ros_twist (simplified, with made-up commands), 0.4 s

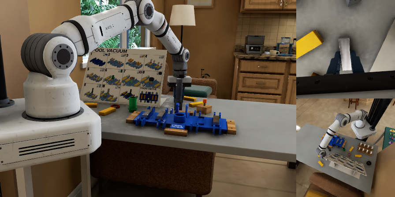R 703 288 842, 0 0 -100, -90 43 0, 22. Base. Camera -60 -752 1169, 48 84 -24, 87 -49 2

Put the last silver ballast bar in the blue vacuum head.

twist: {linear: {x: -0.001, y: -0.002, z: 0.018}, angular: {x: 0.00, y: 0.00, z: 0.00}}
gripper: {position: 0.010}
cmd_vel: {linear: {x: 0.000, y: 0.000}, angular: {z: 0.000}}
